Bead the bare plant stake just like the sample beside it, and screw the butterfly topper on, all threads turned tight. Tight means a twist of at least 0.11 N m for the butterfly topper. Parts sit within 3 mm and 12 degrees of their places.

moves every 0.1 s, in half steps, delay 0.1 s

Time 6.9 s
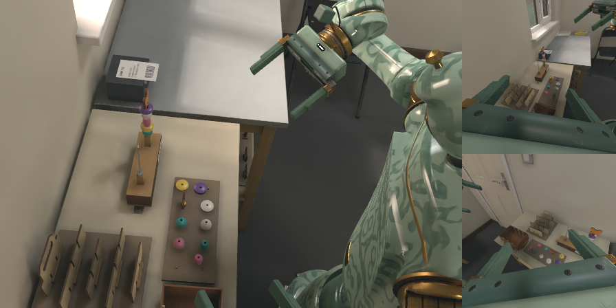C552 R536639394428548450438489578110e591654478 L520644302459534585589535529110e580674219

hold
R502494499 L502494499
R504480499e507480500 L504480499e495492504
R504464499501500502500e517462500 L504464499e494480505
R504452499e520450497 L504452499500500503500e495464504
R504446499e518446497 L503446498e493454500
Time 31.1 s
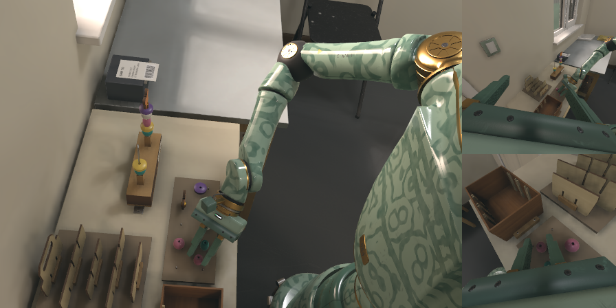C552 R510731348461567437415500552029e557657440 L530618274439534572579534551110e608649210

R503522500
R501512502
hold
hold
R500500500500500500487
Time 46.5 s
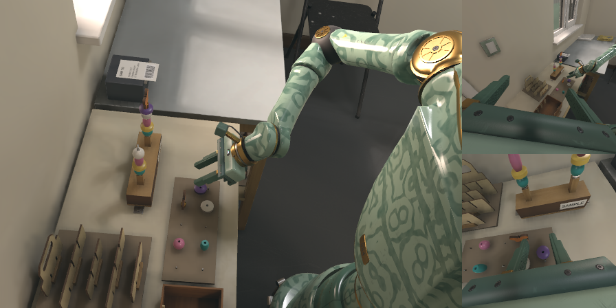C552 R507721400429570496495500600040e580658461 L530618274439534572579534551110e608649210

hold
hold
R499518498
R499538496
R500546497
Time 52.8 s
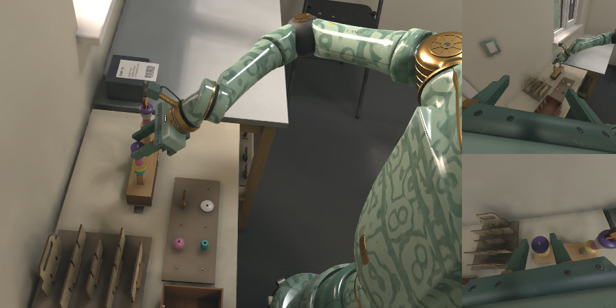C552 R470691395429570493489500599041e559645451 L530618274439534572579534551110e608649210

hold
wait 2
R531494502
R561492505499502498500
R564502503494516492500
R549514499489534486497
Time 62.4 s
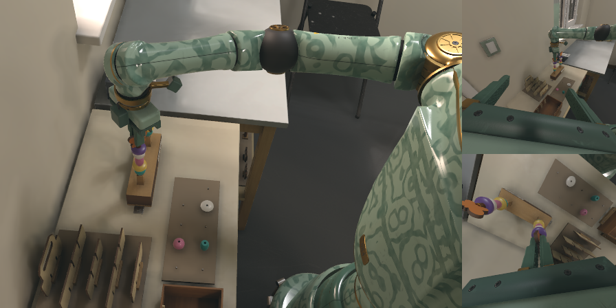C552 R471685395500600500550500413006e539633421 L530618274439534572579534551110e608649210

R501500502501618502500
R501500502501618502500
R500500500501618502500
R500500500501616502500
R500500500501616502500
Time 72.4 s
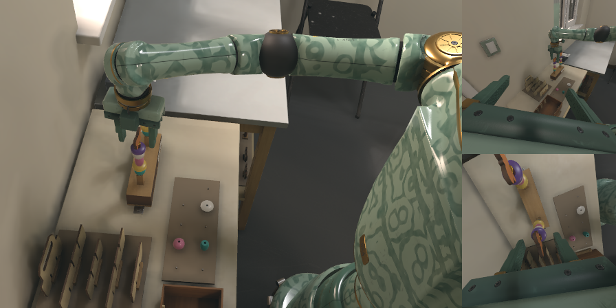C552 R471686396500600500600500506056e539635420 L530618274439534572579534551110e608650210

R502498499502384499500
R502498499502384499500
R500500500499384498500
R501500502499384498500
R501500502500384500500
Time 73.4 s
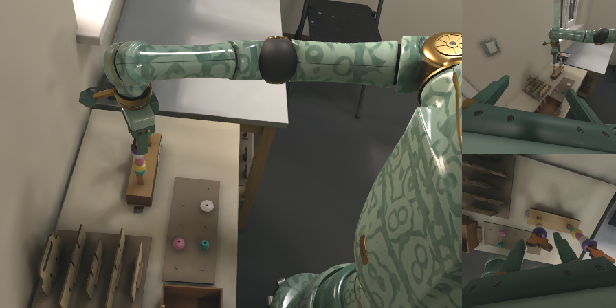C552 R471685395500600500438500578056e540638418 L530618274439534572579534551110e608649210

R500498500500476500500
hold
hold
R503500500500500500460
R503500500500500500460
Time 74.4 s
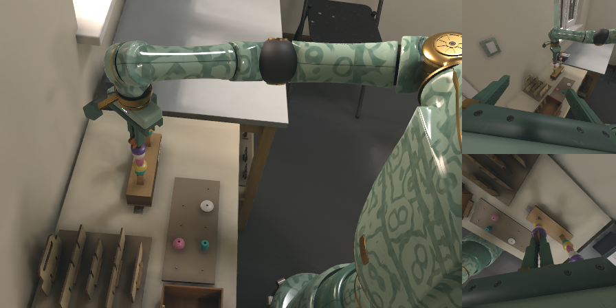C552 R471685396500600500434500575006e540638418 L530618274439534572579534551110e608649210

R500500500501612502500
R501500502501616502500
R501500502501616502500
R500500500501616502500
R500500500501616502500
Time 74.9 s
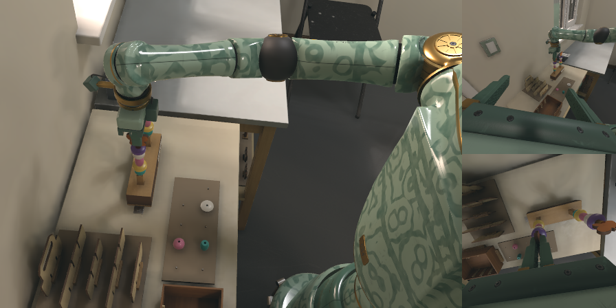C552 R471686395500600500524500597006e539636419 L530618274439534572579534551110e607650210

R501500502501616502500
R501500502501616502500
R501500502501616502500
R501500502501616502500
R500500503503616500500
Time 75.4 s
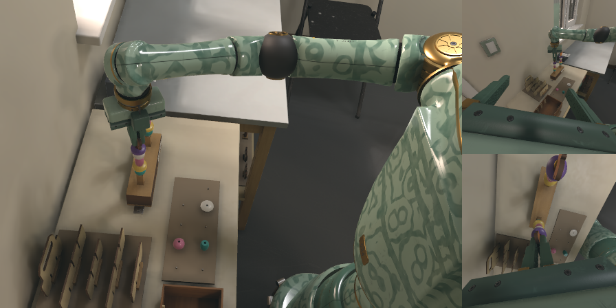C552 R471686395500600499597500523006e539636420 L530618274439534572579534551110e607650210

R500500503503616500500e497486500
R501500502503618500500
R501500502501618502500
R501500502500616500500
R501500502500616500500
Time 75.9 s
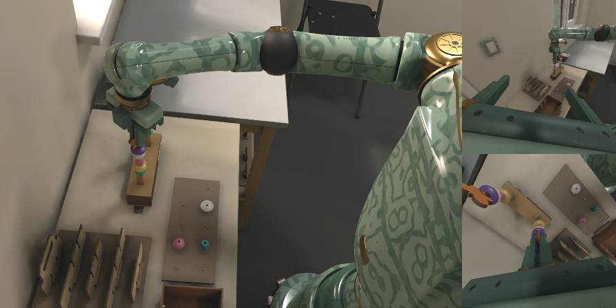C552 R471686396500600500565500424006e539634421 L530618274439534572579534551110e608649210

R500500500500616500500
R500500500501616502500
R500500500501616502500
R501500502501616502500
R501500502501616502500e499486506
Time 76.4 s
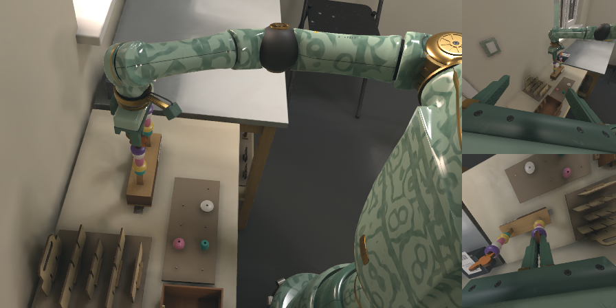C552 R471686395500600500463500407006e539632421 L530618274439534572579534551110e608649210

R501500502501616502500
R500500503501616502500
R498500501501616502500
R500500500501608502500
R500500500501568502500
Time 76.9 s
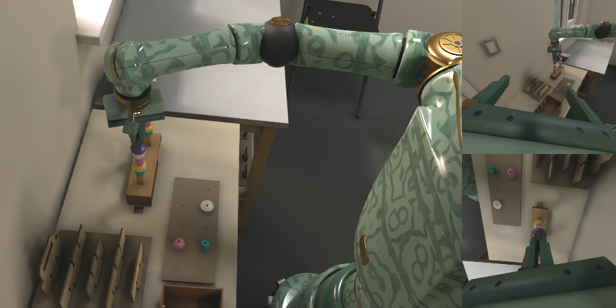C552 R471686395500600499401500489006e539629422 L530618274439534572579534551110e608649210

R501500502501524502526
hold
hold
R500498500500500500500
R500498500500492500524
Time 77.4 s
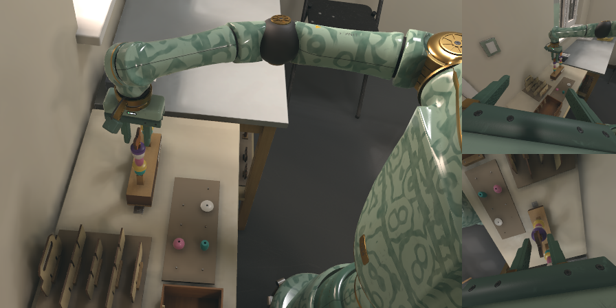C552 R471686396500600500400500509032e539629422 L530618274439534572579534551110e608649210

R500498500500452500500
R502500499502408499500
R502500499502388499500
R500498500499384498500
R500498500499384498500
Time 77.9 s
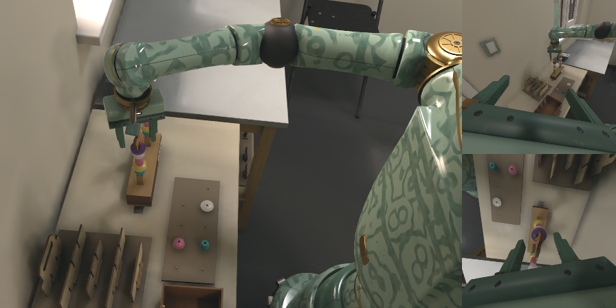C552 R471686395500600500417500445056e539631422 L530618274439534572579534551110e608649210

R503500500502384499500
R503500500502384499500
R501500502500384500500
R500500500499384498500
R500498500502384499500e499500496
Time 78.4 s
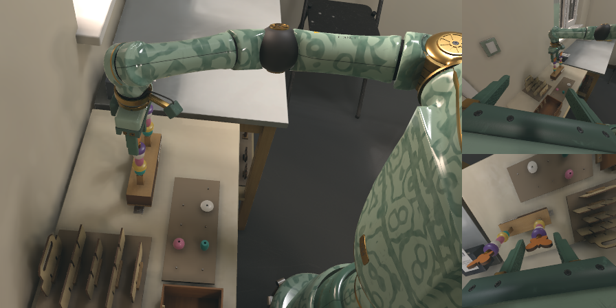C552 R471686396500600500511500401056e539633421 L530618274439534572579534551110e608649210

R502498499502384499500
R502498499500384500500
R500500500499384498500
R501500502502384499500
R503500500500384500500
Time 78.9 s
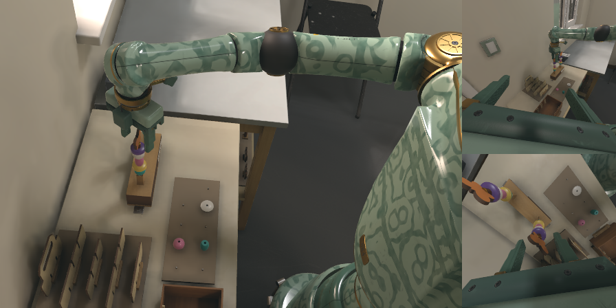C552 R471686396500600500597500474056e539635420 L530618274439534572579534551110e608649210

R500498500500384500500
R500498500500384500500
R502500499502384499500
R500500500502384499500
R501500502499384498500
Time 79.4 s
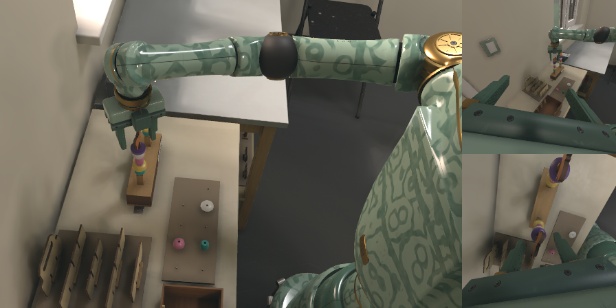C552 R471686395500600500575500566056e539637419 L530618274439534572579534551110e608649210

R501498502499384498500
R500498500500384500500e500500503
R502500499500384500500
R500498500500384500500
R500498500499384498500
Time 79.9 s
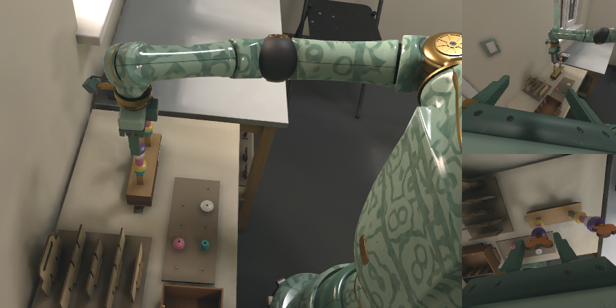C552 R471686396500600500477500597056e539637419 L530618274439534572579534551110e607650210

R503500500499392498500
R502500499500432500500
R500500500500476500500
R500498500500496500500
hold
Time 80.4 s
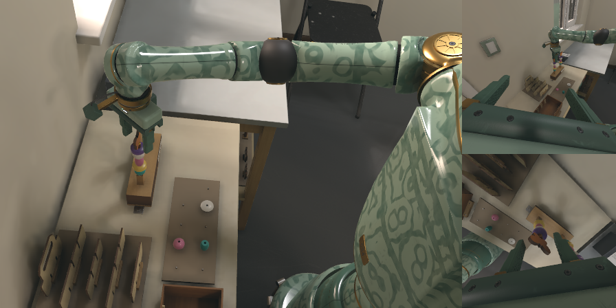C552 R471686396500600500424500564056e539638418 L530618274439534572579534551110e607650210

R500500500500500500460
R500500500500500500460
R502498499500500500460
R503498500500502500478
hold
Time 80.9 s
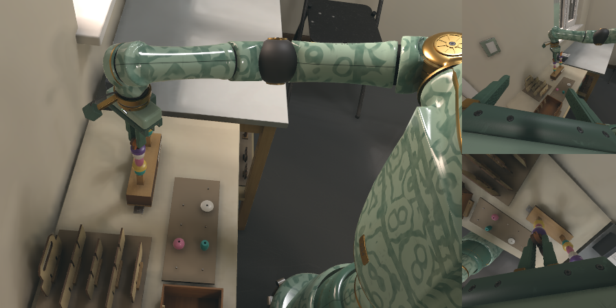C552 R471685395500600500423500564006e539638418 L530618274439534572579534551110e608650210

R501500502500500500500
R500500500500508500500
R500500500500548500500
R502500499500592500500
R503500500501612502500
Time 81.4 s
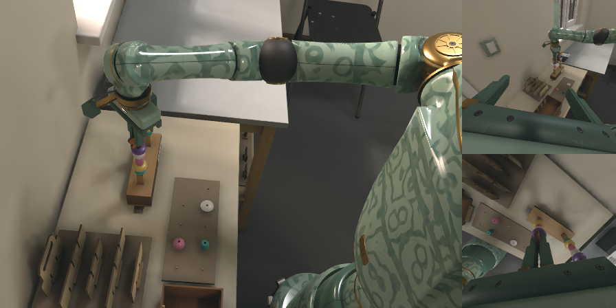C552 R471685396500600500451500587006e539638418 L530618274439534572579534551110e608650210

R501500502501614502500
R501500502501616502500
R500500500501616502500e499490506
R500500500501616502500
R500500503501618502500
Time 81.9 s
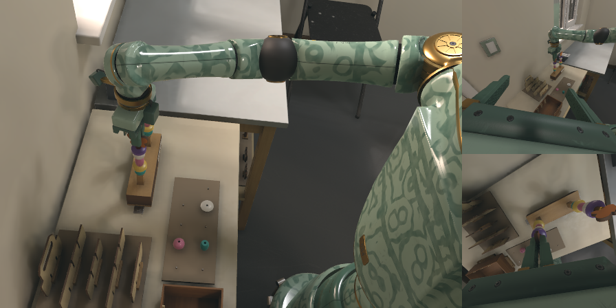C552 R471686395500600500544500590006e539636419 L530618274439534572579534551110e608650210

R500500503501616502500
R501500502501616502500
R501500502501616502500
R500500503501616502500
R500500503503616500500
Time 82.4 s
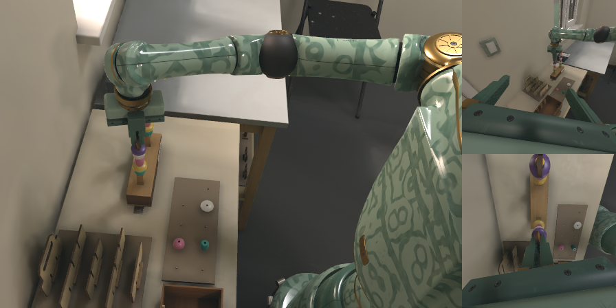C552 R471686395500600499600500502006e539635420 L530618274439534572579534551110e608650210

R501500502503616500500
R500500500501616502500
R501500502500616500500
R501500502500616500500e498486501
R500500500501616502500
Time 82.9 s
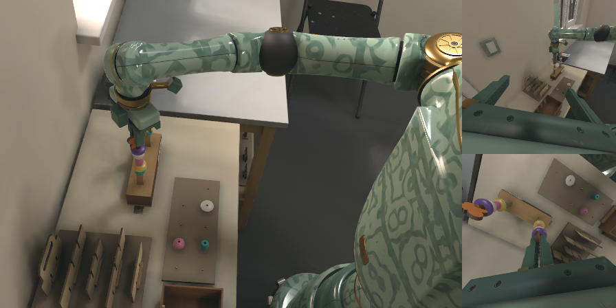C552 R471686396500600500548500412006e539633421 L530618274439534572579534551110e608649210

R500500500501618502500
R500500500501618502500
R501500502501616502500
R501500502500616503500
R500500503500616503500
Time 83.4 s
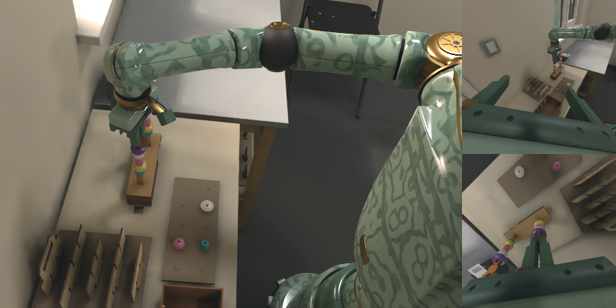C552 R471686395500600500444500417006e539631422 L530618274439534572579534551110e608649210

R498500501501616502500
R498500501501616502500
R501500502501608502500e496486505
R501500502501568502500
R501500502501524502527
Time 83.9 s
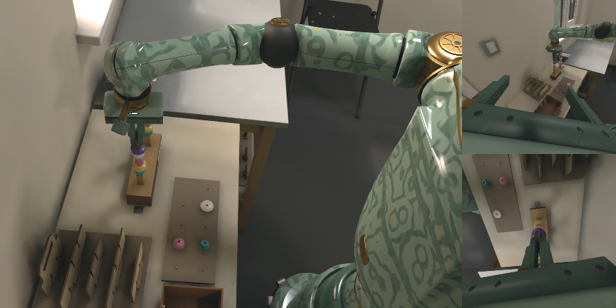C552 R471686395500600499400500505006e539629422 L530618274439534572579534551110e608649210

hold
hold
hold
R500500500502492499524
R500500500502452499500
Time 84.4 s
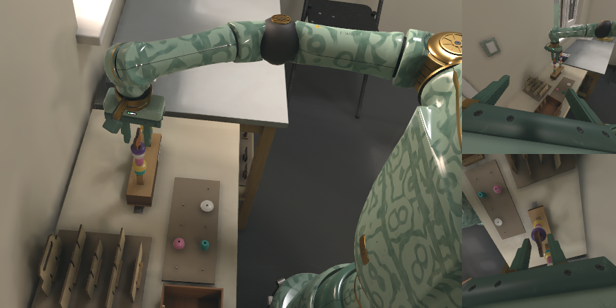C552 R471686396500600500400500508047e539629422 L530618274439534572579534551110e608649210

R502498499499410498500
R502498499499392498500
R500498500500388500500
R502500499500388500500
R500500500502388499500
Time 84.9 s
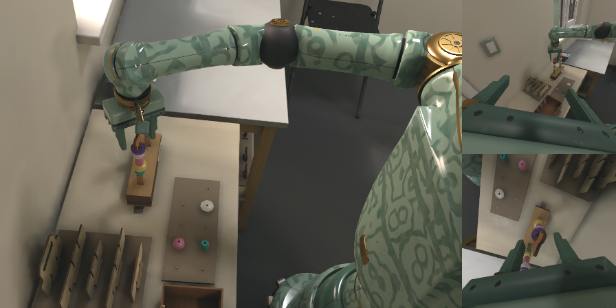C552 R471686396500600500429500430057e539631422 L530618274439534572579534551110e608649210

R500498500502388499500
R502498499500388500500
R503500500499388498500
R501500502500388497500
R500498500502388499500
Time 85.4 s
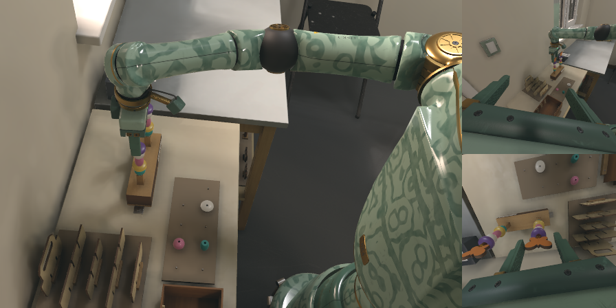C552 R471686396500600500526499403057e539634420 L530618274439534572579534551110e608649210

R500498500500396500500
R501498502500434500500
R503500500500476500500
R502500499
hold
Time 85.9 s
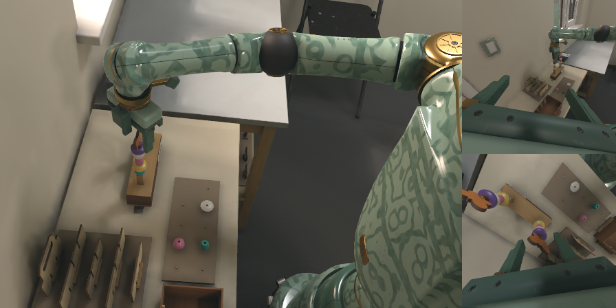C552 R471686396500600500577500436057e539635420 L530618274439534572579534551110e608649210

R500498500500502500480
R497498500
R497498500500500500500
hold
R500500500
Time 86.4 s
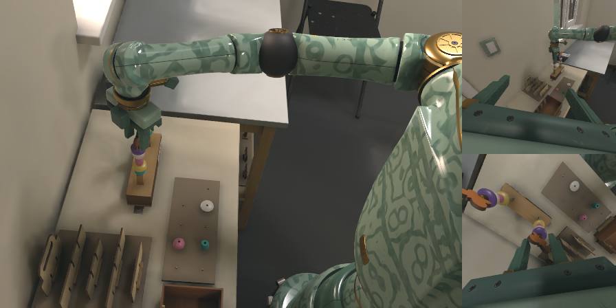C552 R471686395500600500576500435037e539634419 L530618274439534572579534551110e608649210

R500500500500500500464
hold
hold
hold
hold
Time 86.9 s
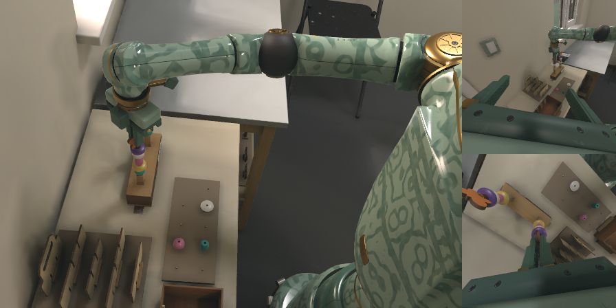C552 R471686395500600500576500435006e539634419 L530618274439534572579534551110e608649210

hold
R501498502501542502507
R501498502501582502500e499490506
R500500500500598500500
R500500500500598500500
R500498500501598502500
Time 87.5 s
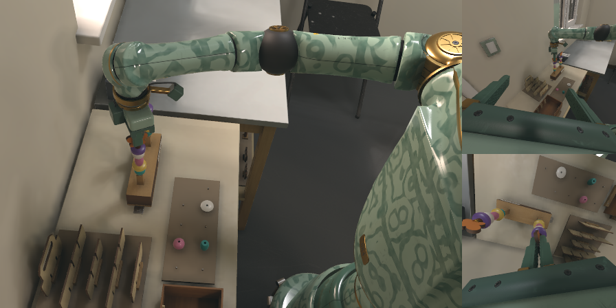C552 R471686395501600500528500404006e539632419 L530618274439534572579534551110e608649210

R500500500501598502500
R500500500500600503500
R500500500500600503500
R500500500501600502500
R500500500500600500500
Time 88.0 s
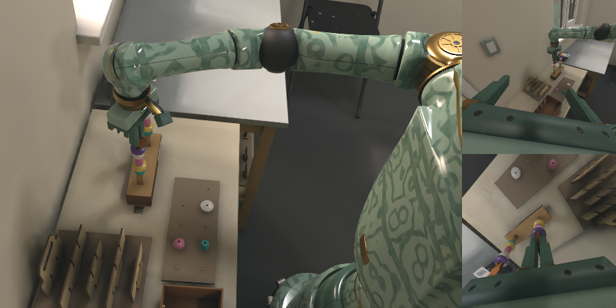C552 R471686396500600500433500426006e539631420 L530618274439534572579534551110e608649210

R500500500500600503500e499488508
R500500500500600503500
R500500500500600500500
R500500500500594500500
R499500498501560502507
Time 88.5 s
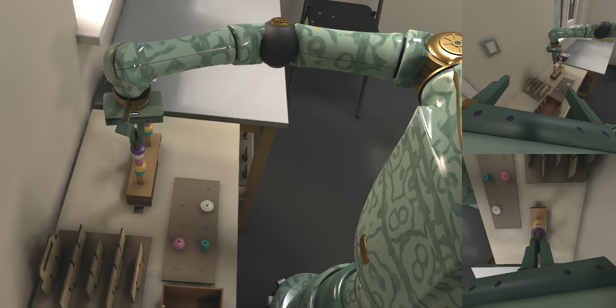C552 R471686396501600500400501498007e538629421 L530618274439534572579534551110e608649210

hold
hold
R500500500498502501500
hold
hold
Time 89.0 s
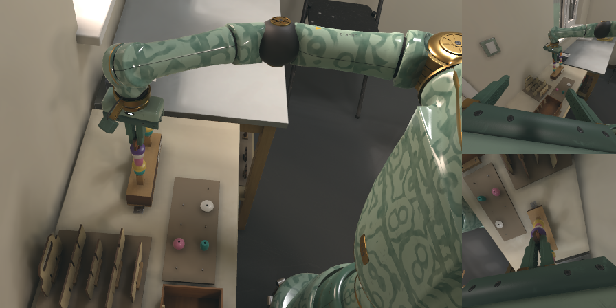C552 R471686396500600500401500516007e539629422 L530618274439534572579534551110e608649210

R499500498
hold
hold
R499500498500500500523
hold
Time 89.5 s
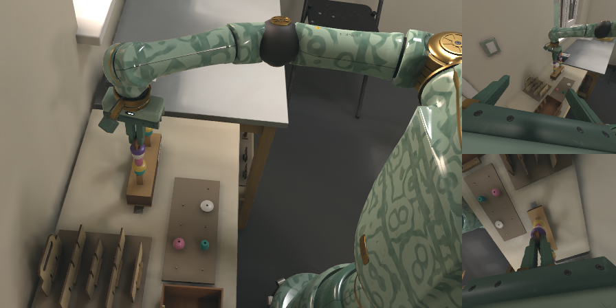C552 R471686396500600500401500516007e538629421 L530618274439534572579534551110e608649210

hold
R501498502
R501484502500500500509
R501460502
R506448501499496506506
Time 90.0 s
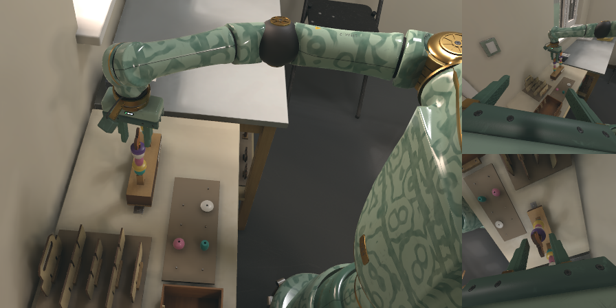C552 R471682395500600500401500516039e538627421 L530618274439534572579534551110e608649210

R514448502501490514500
R524462505503482525500
R529478506504476532500
R532488503503472535500
R532488503503472535500
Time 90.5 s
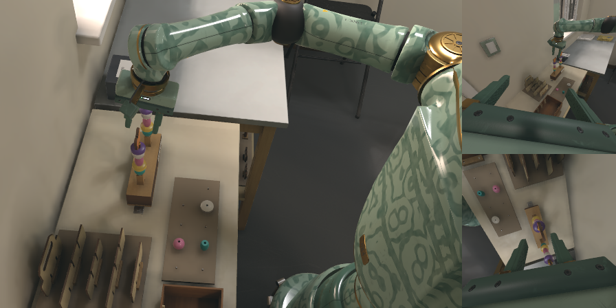C552 R477673396476597501403476498045e546627441 L530618274439534572579534551110e608650210

R532486503503472535500
R534488502505472534500
R530490503504476529500
R521492502501482522500
R513494501501490514500
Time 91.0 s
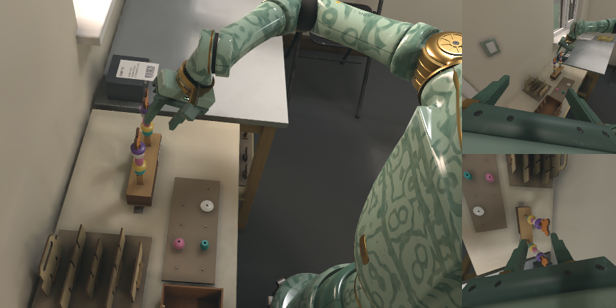C552 R484670397451587496416451477045e558631456 L530618274439534572579534551110e608649210

hold
hold
hold
hold
hold
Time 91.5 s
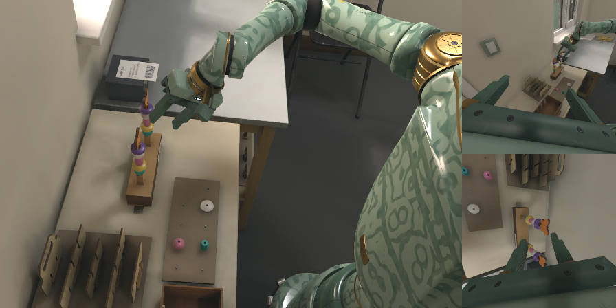C552 R485670397447585494419447475045e559631457 L530618274439534572579534551110e608649210

hold
hold
hold
hold
hold
